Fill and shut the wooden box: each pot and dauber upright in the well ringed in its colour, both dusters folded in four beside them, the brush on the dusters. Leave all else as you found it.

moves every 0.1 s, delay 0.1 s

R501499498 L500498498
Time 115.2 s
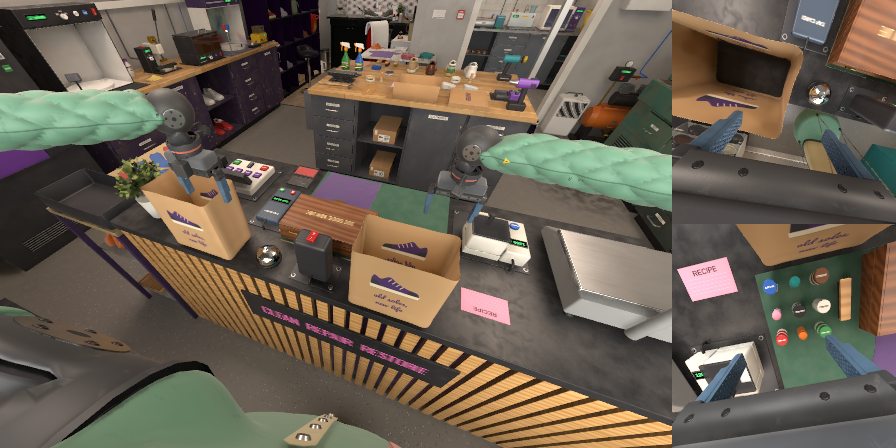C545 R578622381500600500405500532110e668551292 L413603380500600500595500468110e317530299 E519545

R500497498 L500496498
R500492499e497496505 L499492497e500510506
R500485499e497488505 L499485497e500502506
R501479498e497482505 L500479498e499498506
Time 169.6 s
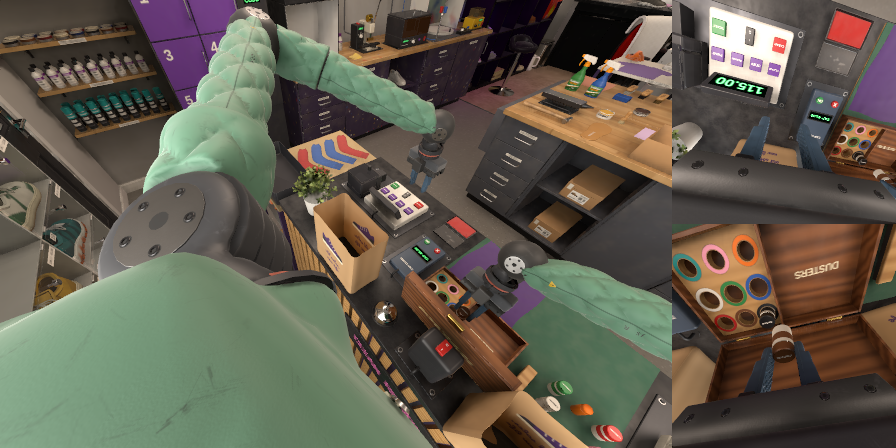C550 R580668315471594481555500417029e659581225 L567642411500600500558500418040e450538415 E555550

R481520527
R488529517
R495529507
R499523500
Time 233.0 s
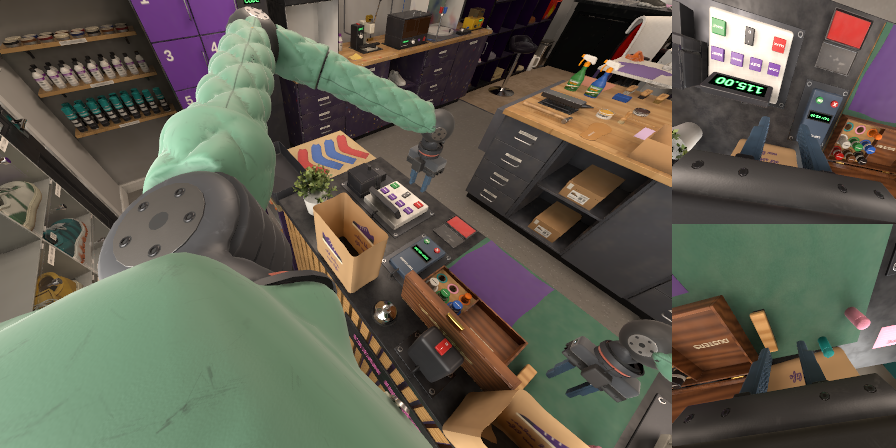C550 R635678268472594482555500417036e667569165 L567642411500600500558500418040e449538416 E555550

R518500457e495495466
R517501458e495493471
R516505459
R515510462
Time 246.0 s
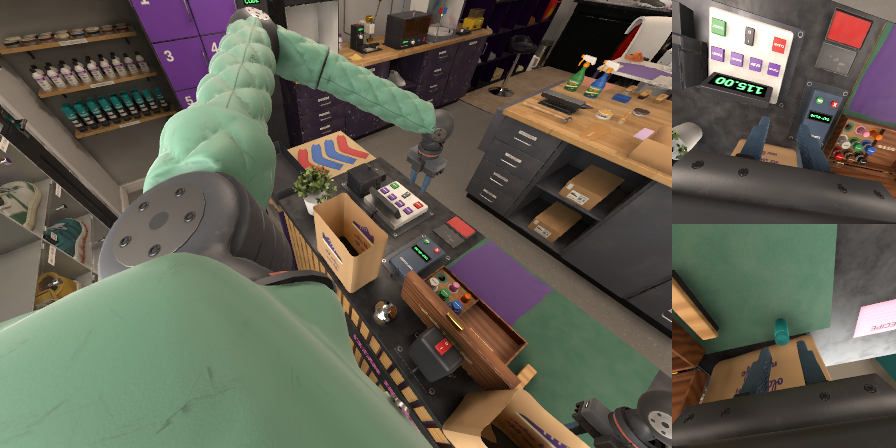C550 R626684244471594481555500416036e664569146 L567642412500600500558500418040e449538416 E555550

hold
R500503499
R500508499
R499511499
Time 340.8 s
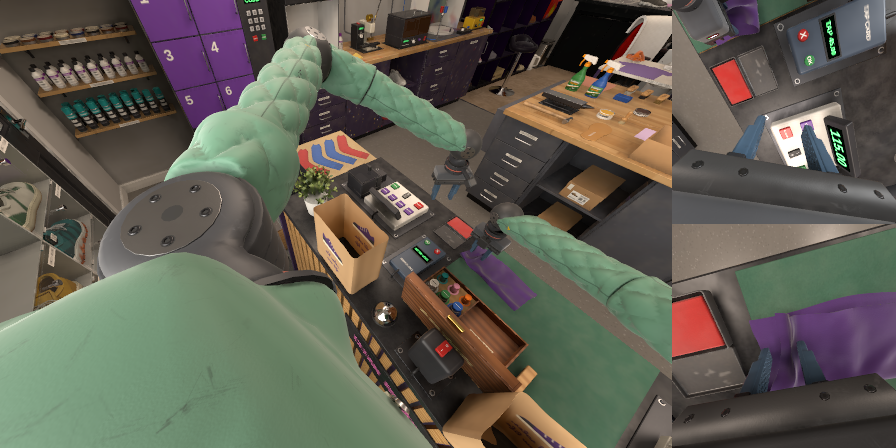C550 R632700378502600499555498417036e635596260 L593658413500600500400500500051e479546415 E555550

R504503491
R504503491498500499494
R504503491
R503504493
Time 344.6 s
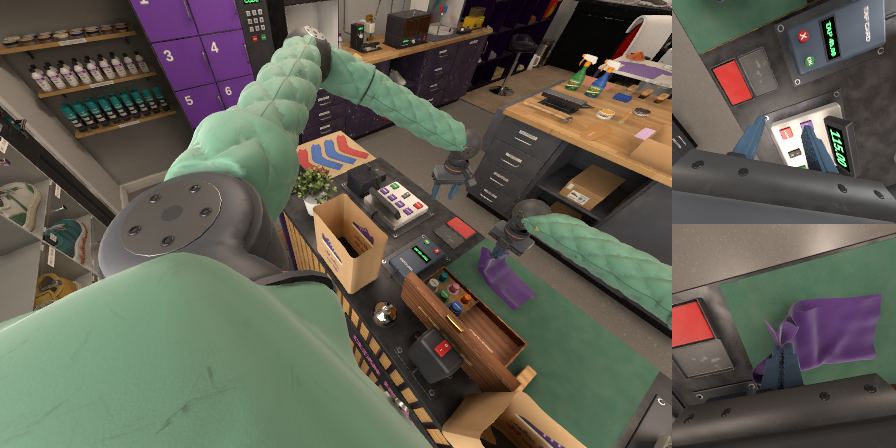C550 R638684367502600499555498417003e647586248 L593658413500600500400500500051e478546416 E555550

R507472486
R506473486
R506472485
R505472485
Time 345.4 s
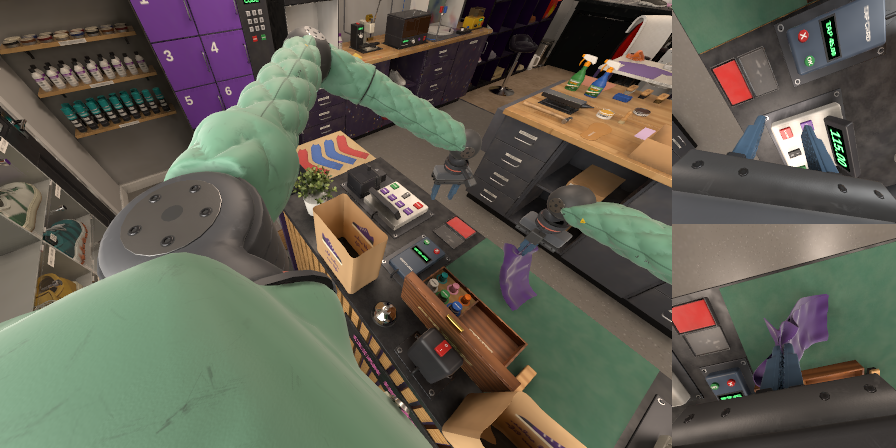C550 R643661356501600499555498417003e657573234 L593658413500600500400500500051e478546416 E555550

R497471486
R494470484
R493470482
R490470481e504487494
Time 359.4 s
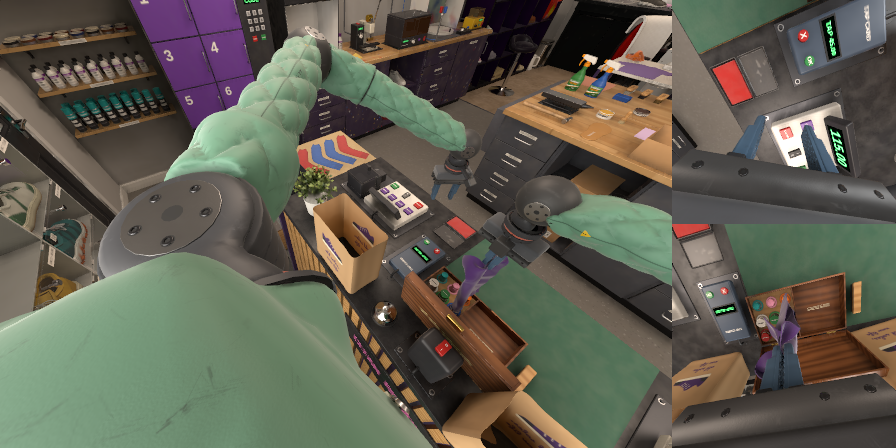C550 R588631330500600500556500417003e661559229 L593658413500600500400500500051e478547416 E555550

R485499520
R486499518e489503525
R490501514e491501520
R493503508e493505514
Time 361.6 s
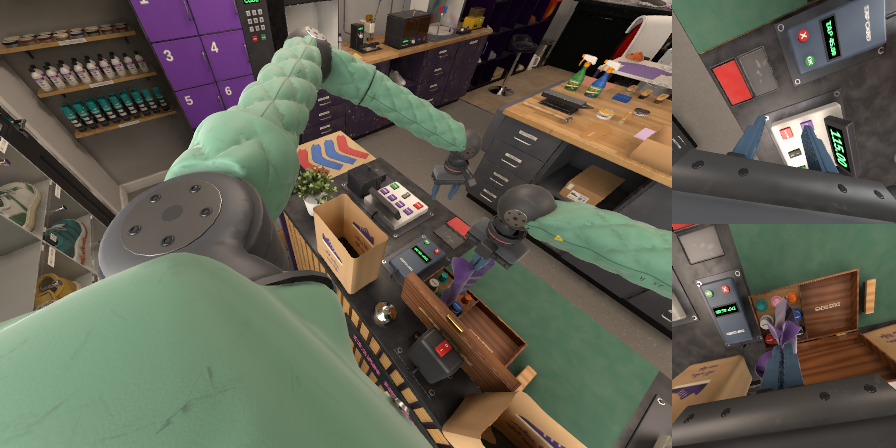C550 R588641331500600500555500417003e661564228 L593658413500600500400500500051e478547416 E555550

R507508487
R506508488
R506509488
R507509488
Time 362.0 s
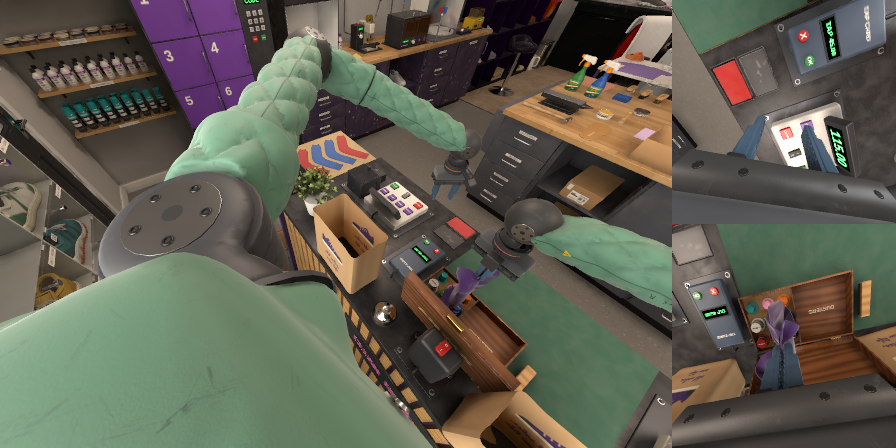C550 R591645326499600500556500417003e662567223 L593658413500600500400500500051e478547416 E555550

R507510487
R506510487e502504492
R506509488
R507509488
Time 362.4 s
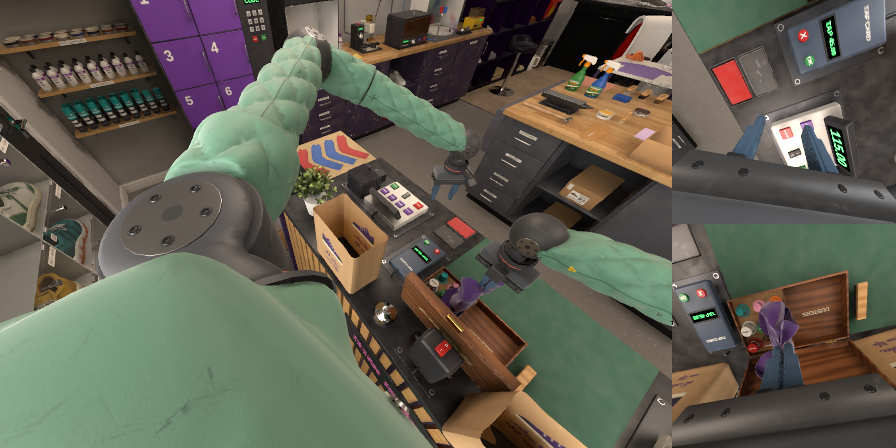C550 R594650321500600500555500417003e664568218 L593658413500600500400500500051e478547416 E555550

R507510488
R506510488
R506510488
R507510488
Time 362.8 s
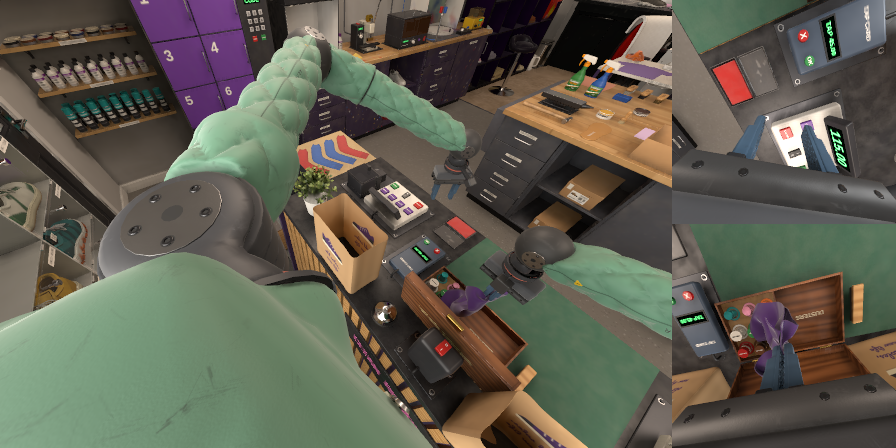C550 R597654316500600500556500417003e665570213 L593658413500600500400500500051e478547416 E555550

R507509489
R506510488
R506510488
R506510488
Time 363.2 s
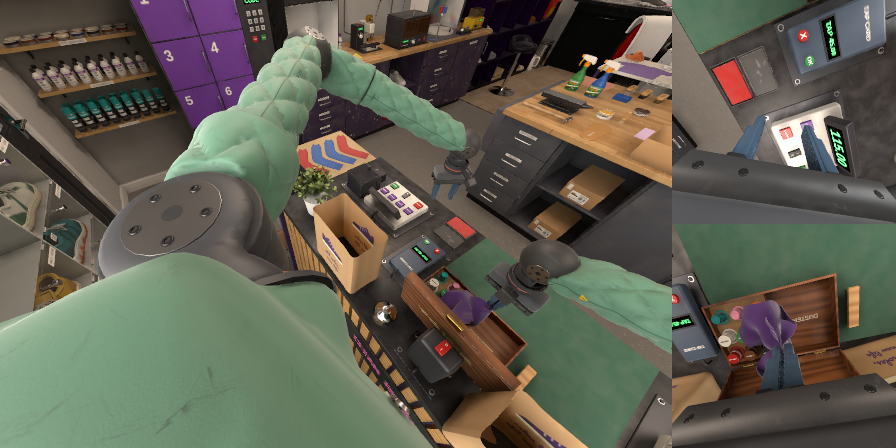C550 R600659312499600500555500417003e666572208 L593658414500600500400500500051e478547416 E555550

R507510488
R506510488
R504507491
R503504493
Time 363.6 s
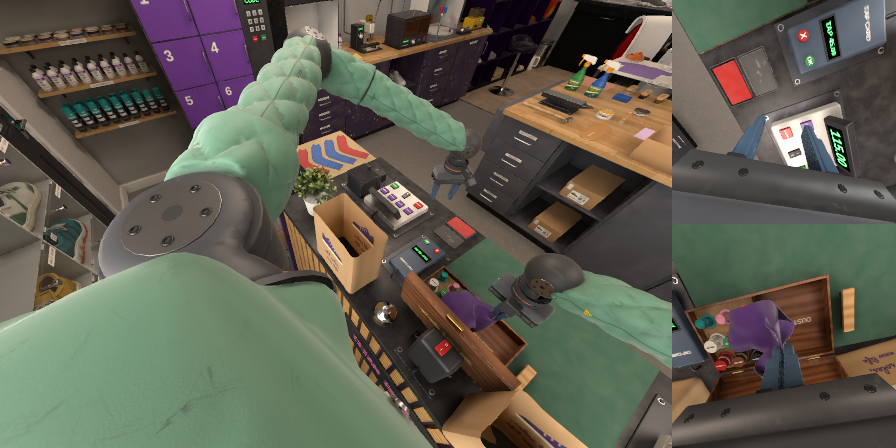C550 R603664308499600500556500417003e666575203 L593658414500600500400500500051e478547416 E555550

hold
hold
hold
hold
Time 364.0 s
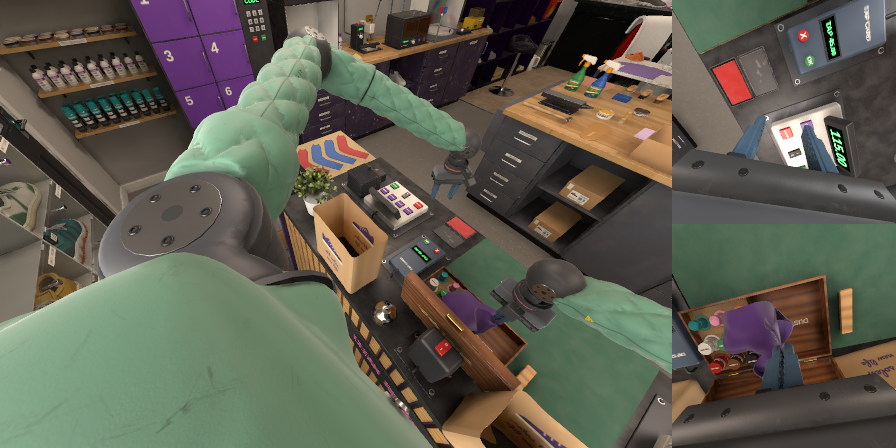C550 R604665307500600500556500417003e666575202 L593658414500600500400500500051e478547416 E555550

hold
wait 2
R501501496
R502503494e500499500
R503504493e500501498
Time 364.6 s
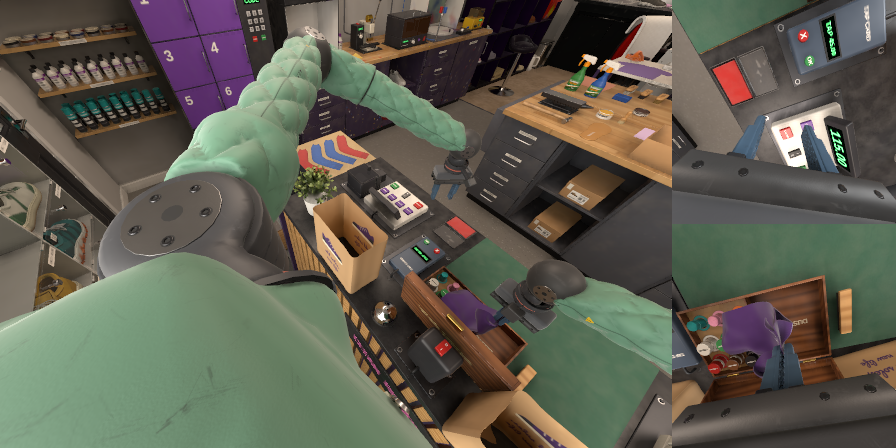C550 R604666306500600500555500417003e666574202 L593658414500600500400500500051e478547416 E555550

R504505492e500503496
R505506491
R505505490
R504505490500501499500
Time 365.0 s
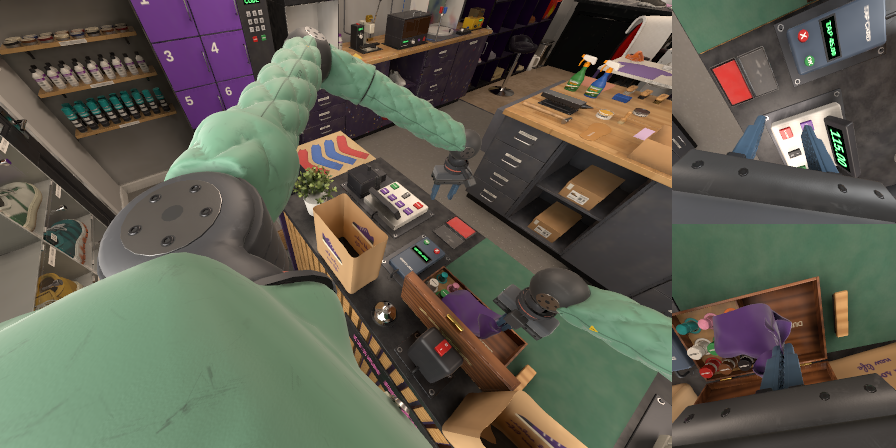C550 R607669303500600500556500417003e667575198 L593658414500600500400500500051e478547416 E555550

R505506491
R505506491
R505505491
R505505490
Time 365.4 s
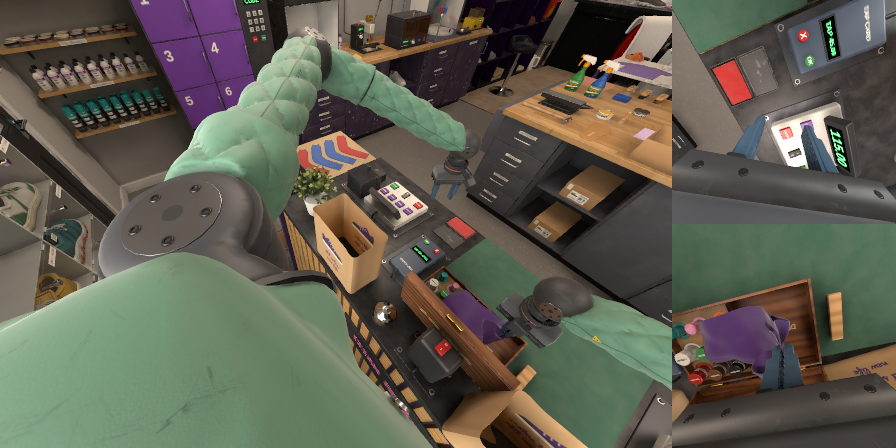C550 R609672299500600500555500416003e667577194 L593658414500600500400500500051e478547416 E555550

R505505490
R505506490
R504506491
R504506491
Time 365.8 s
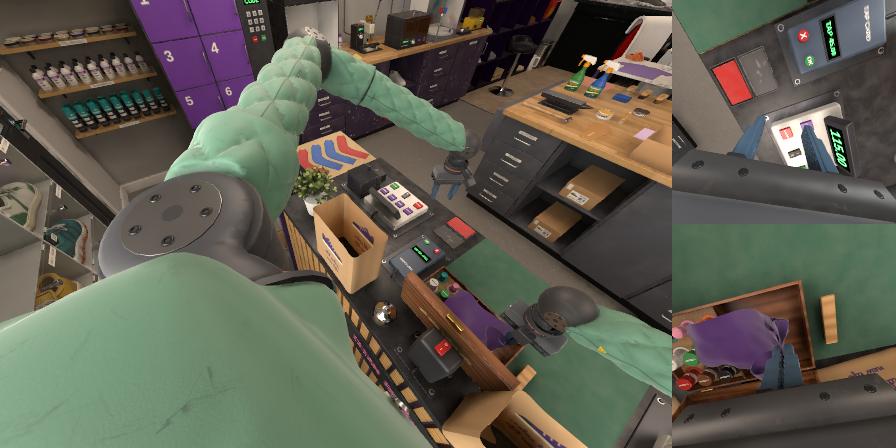C550 R611675296500600500555500416003e667578190 L593658414500600500400500500051e478547416 E555550

R505504491
R504503492
R502502494
R501501497
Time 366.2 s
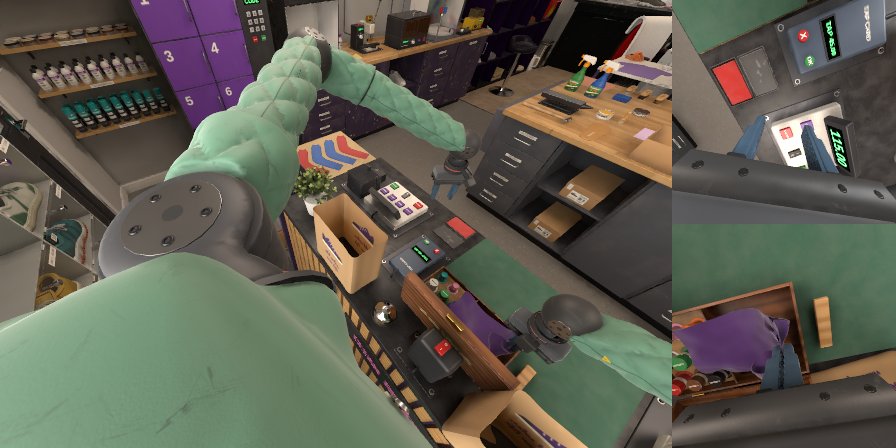C550 R613677293500600500555500416003e667578187 L593658414500600500400500500051e478547417 E555550

hold
hold
hold
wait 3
R500498497
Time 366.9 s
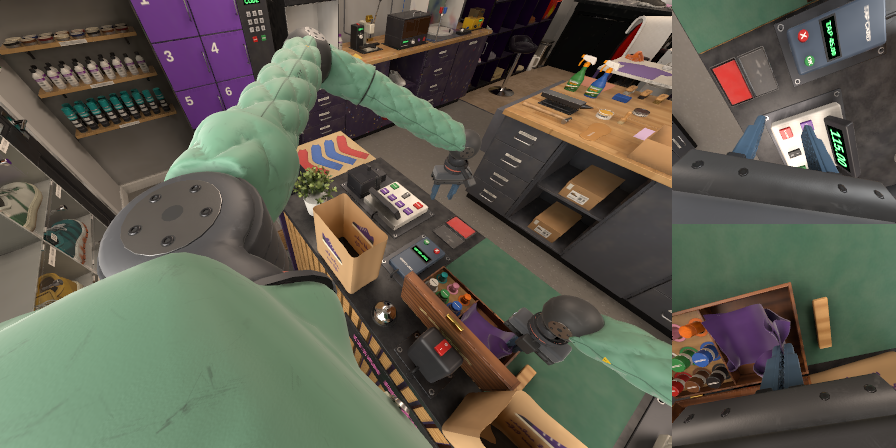C550 R613677293500600500555500416003e667578187 L593658414500600500400500500051e478547416 E555550

R502497495
R503496493
R504496492501500501500
R504496492e501496495
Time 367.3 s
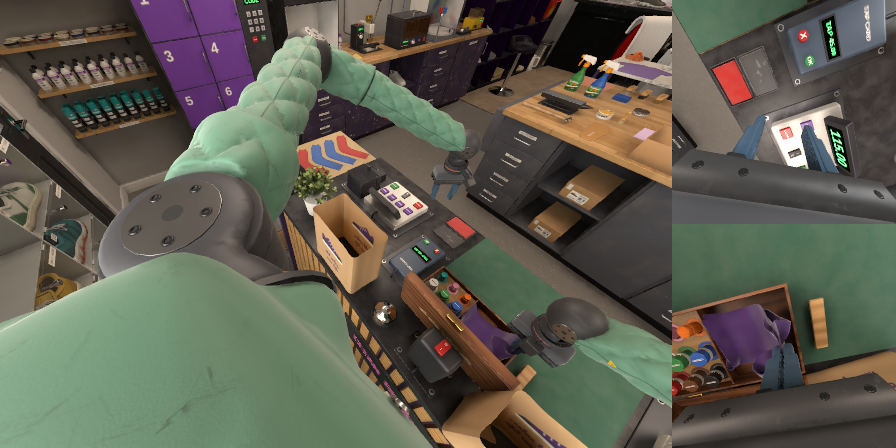C550 R614676291500600500555500416003e667578184 L593658414500600500400500500051e478547416 E555550

R504496492
R503496493
R501497495
hold
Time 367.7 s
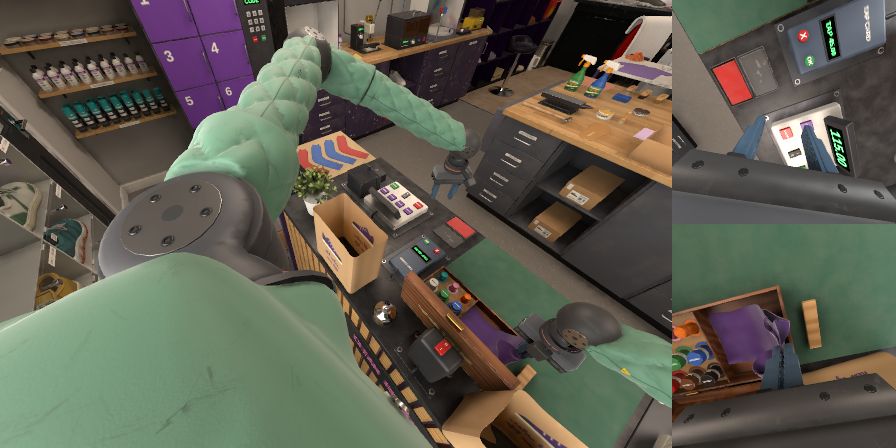C550 R616675289500600501555501416003e667576182 L593658414500600500400500500051e478547417 E555550

R500498498
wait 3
R499502499
R499505500
R499508502
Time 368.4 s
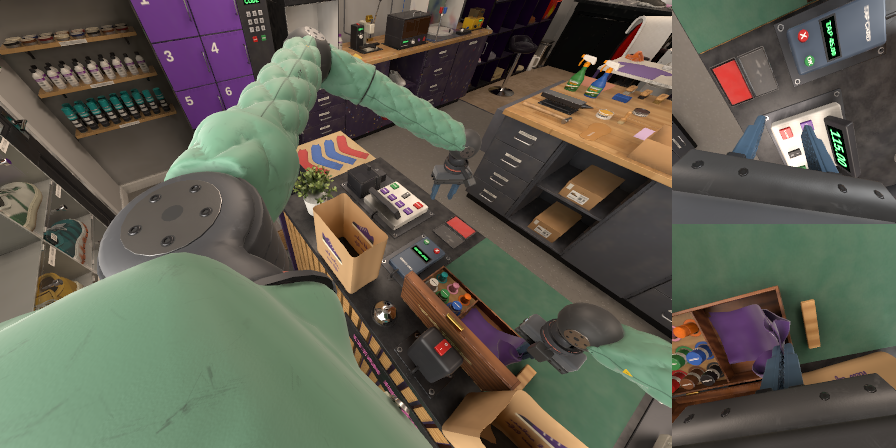C550 R616676289500600500555501416003e667576182 L593658414500600500400500500051e478547417 E555550

R498509503500499500500
R497510503
R498509503
R498509503
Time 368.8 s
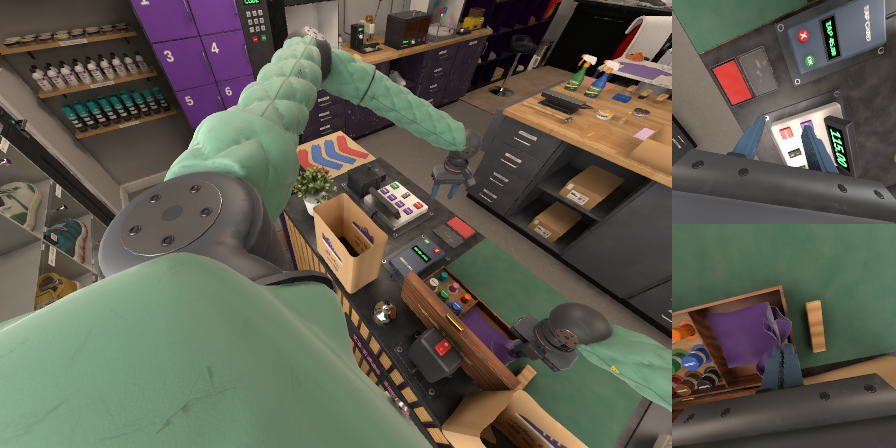C550 R615680290500600500555500417003e667579185 L593658414500600500400500500051e478547417 E555550

R498509504
R498509504
R498509504
R497507505e498504515
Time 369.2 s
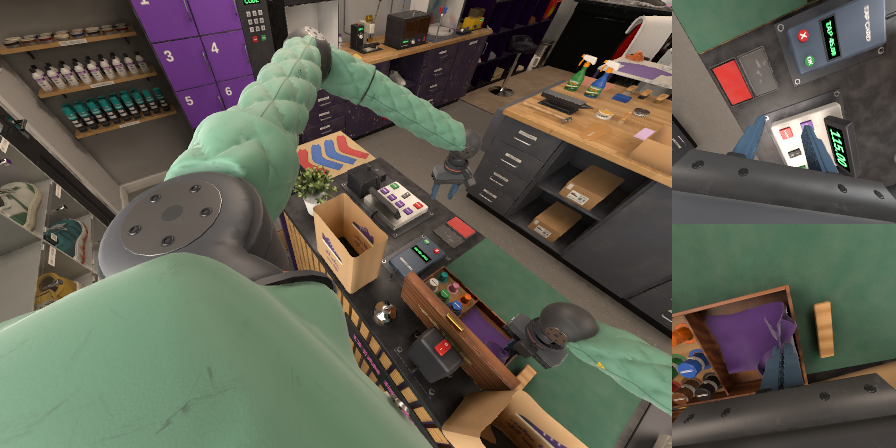C550 R615685293500600500555500417003e666583187 L593658414500600500400500500051e478547417 E555550

R496505507e498504516
R496504508
R495505508
R494504508
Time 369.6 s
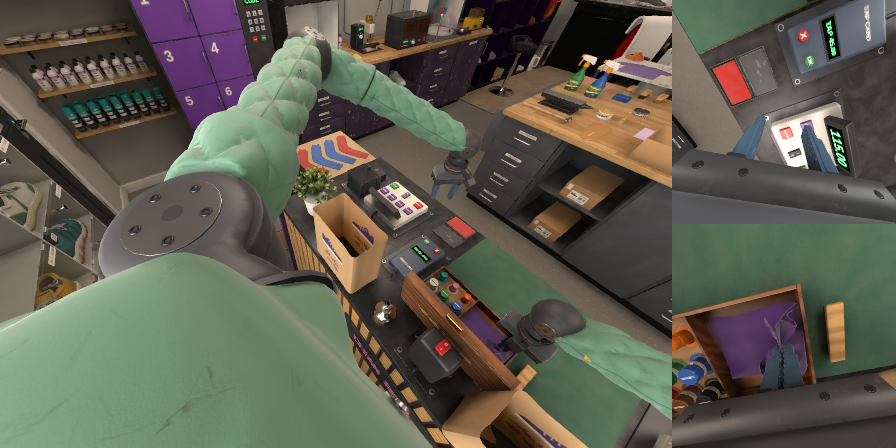C550 R613688296500600500555500417003e665584192 L593658414500600500400500500051e478547416 E555550

R494504508
R495504508
R495504508
R494504507
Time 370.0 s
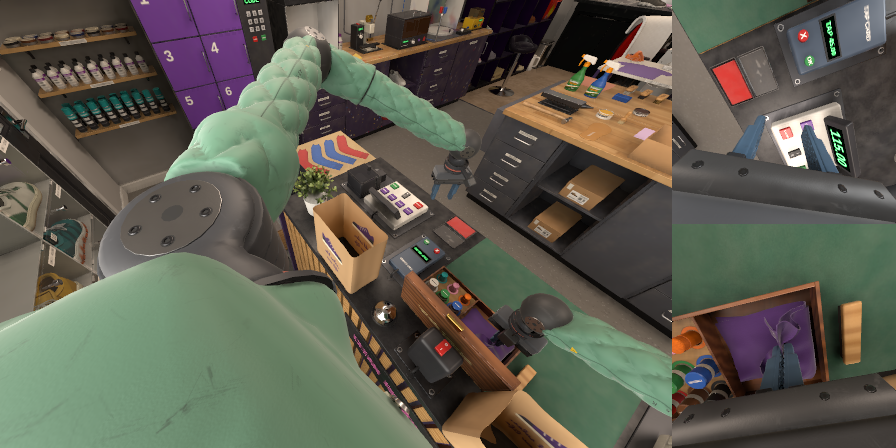C550 R611690301500600500555500417003e664587197 L593658414500600500400500500051e478547416 E555550

R494504507
R495504508
R495504508
R495505507
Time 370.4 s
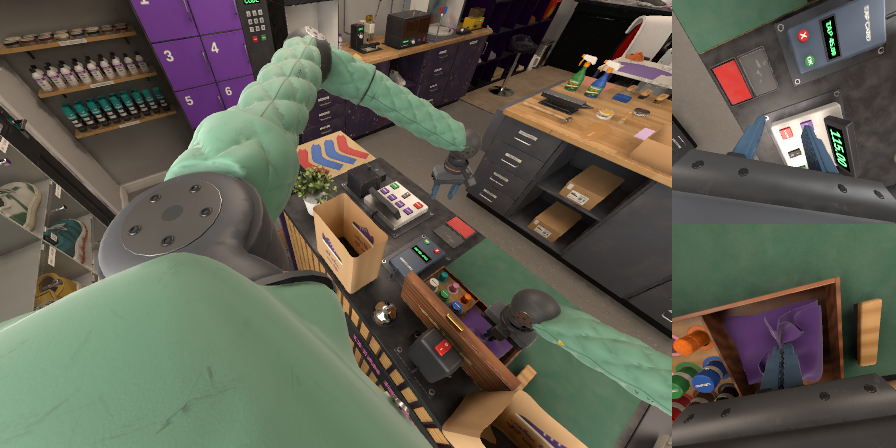C550 R609693305500600500555500417003e663589201 L593658414500600500400500500051e478547416 E555550

R495505506e496504515
R496504505
R497503503
hold
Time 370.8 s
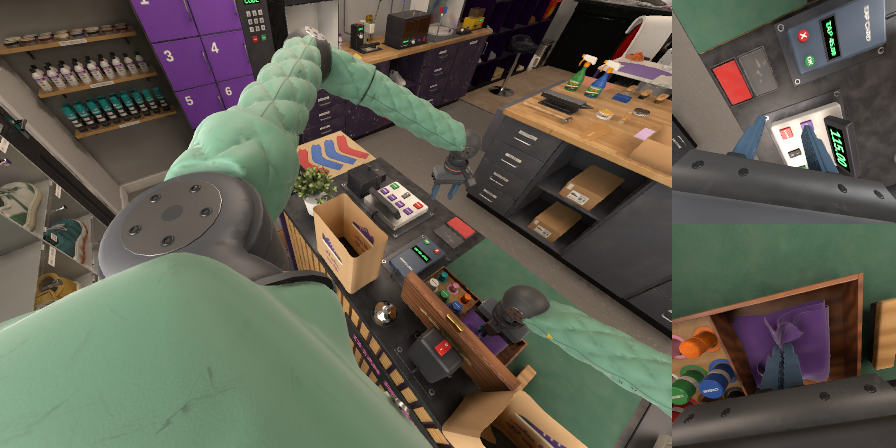C550 R607695307500600500555500417003e662590205 L593658414500600500400500500051e478547416 E555550

hold
hold
hold
hold
R499501499499500499500
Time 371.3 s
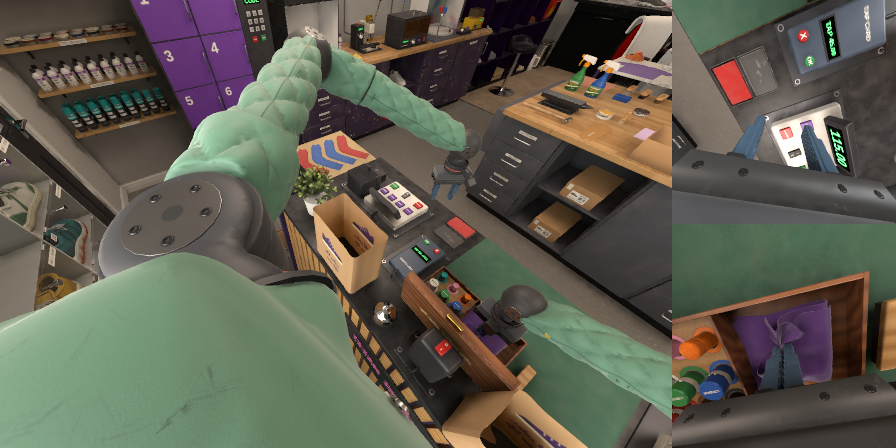C550 R607696308500600500555500417003e662590205 L593658414500600500400500500051e478547416 E555550

R499503500
R499503500499500499500
R499503500499500499500
R499501499499500499500
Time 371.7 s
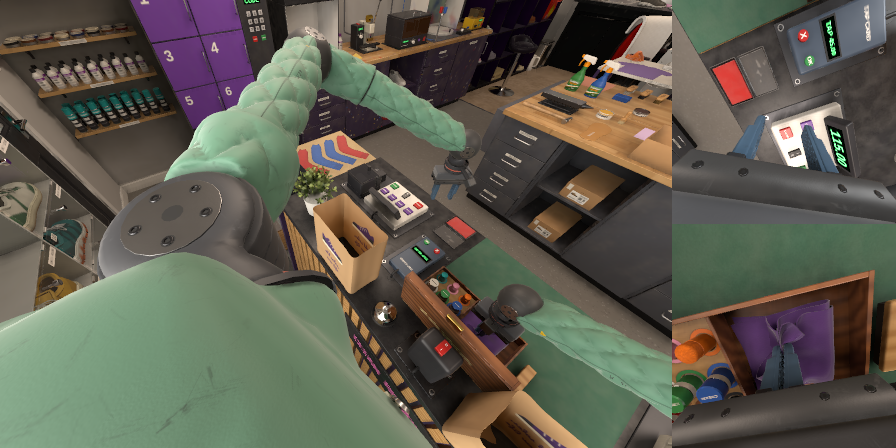C550 R606697308501600498555498417003e661591207 L593658414500600500400500500051e478547416 E555550

hold
R500499498
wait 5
R500500499
hold
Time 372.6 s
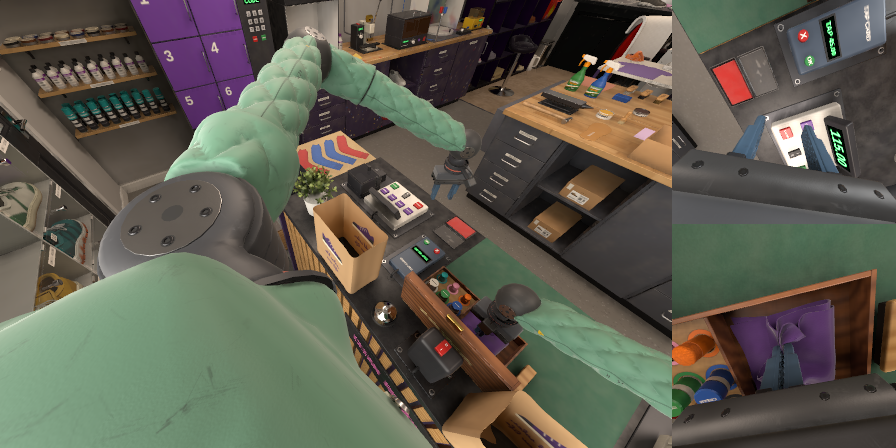C550 R606698308502600498555497417003e661592208 L593658414500600500400500500051e478547416 E555550

hold
hold
R500500498
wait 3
R499500499500500500510
R498499500500500500506
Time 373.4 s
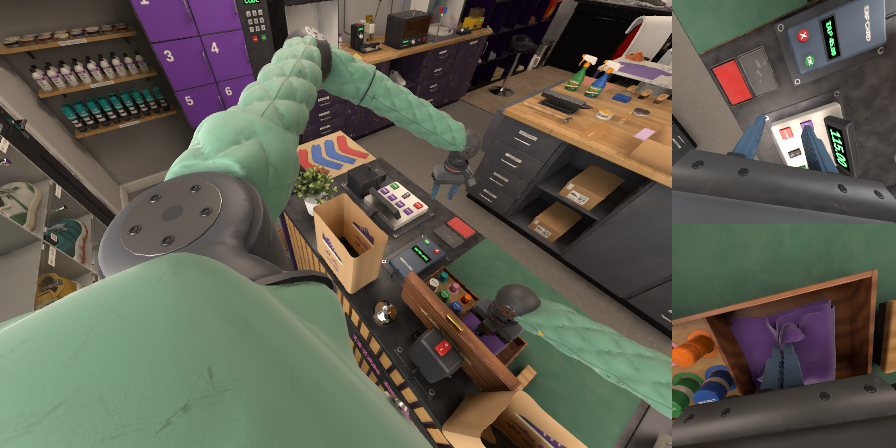C550 R607698308502600498555497417003e661592208 L593658414500600500400500500051e478547416 E555550

R498499501500500500510
R498500502
R498499502500500500506
R498499501
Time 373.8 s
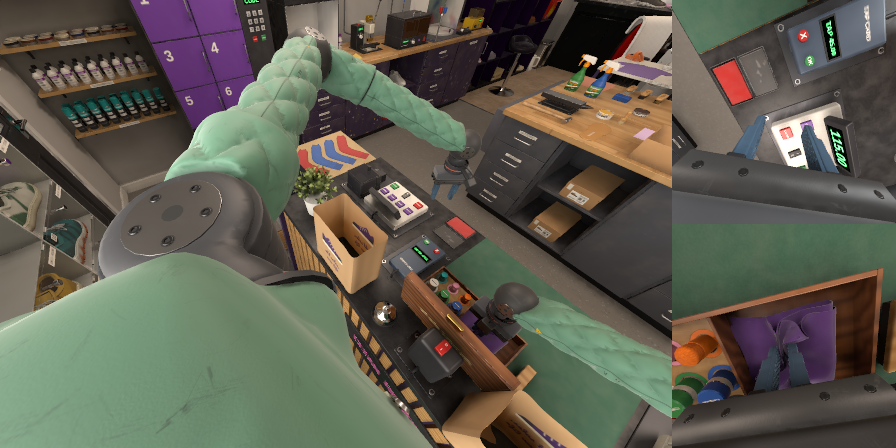C550 R606698309501600497555497417018e660592209 L593658414500600500400500500051e478547416 E555550

R498500501500500499506
R497500501
R497499501500500500505
R497499502
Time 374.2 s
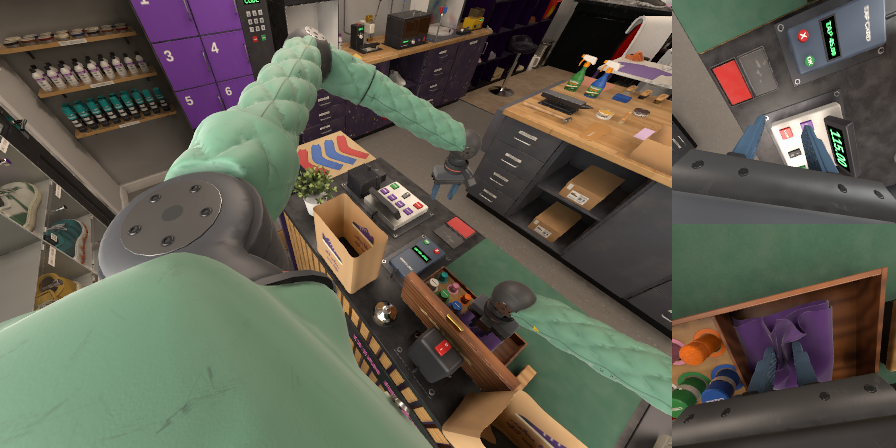C550 R605698310502600497555496417029e660592210 L593658414500600500400500500051e478547416 E555550

R497500502501500500505
R498500502
R498499501500500500506
R497499501
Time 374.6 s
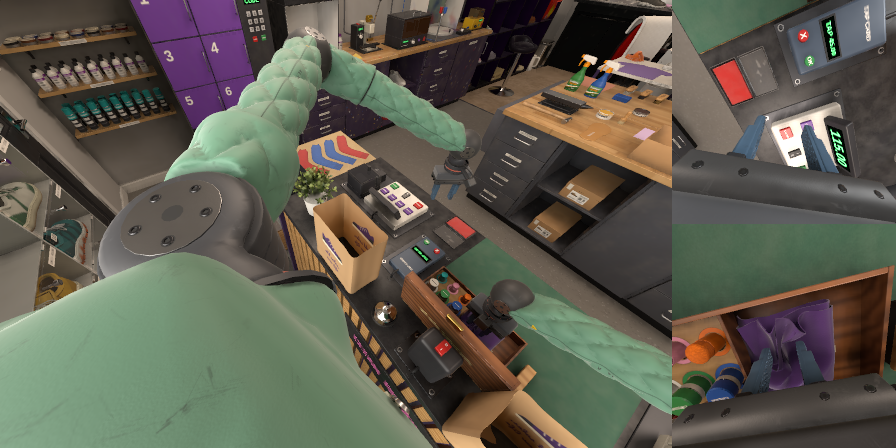C550 R605698311502600498555497417040e660593211 L593658414500600500400500500051e478547416 E555550

R497500501
hold
hold
R500499499
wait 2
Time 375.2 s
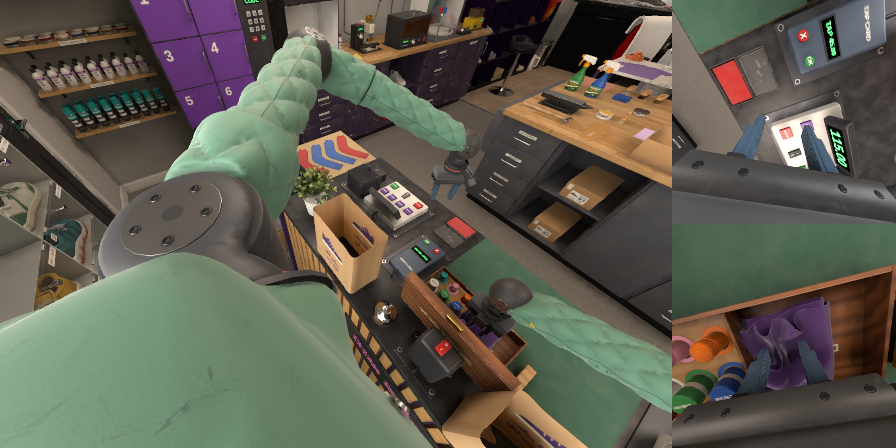C550 R604698312502600497555497417040e660593212 L593658414500600500400500500051e478547416 E555550

hold
R500499498
R501500497
R502500495
R503499493
R504499492
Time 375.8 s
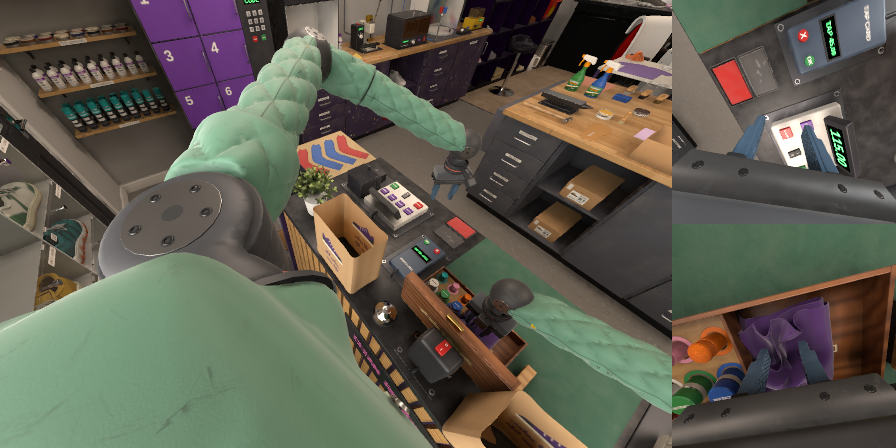C550 R605698311502600498555497417040e660592210 L593658414500600500400500500051e478547416 E555550

R504500492
R504500491
R504499491
R505499492
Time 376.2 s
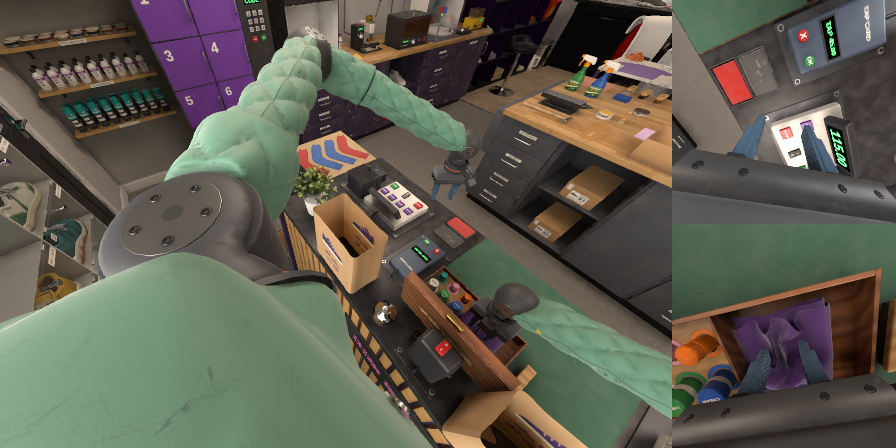C550 R607698308502600498555497417040e661592206 L593658414500600500400500500051e478547416 E555550

R505500492
R503500493
R501499495500500500500
R500500497501500500500
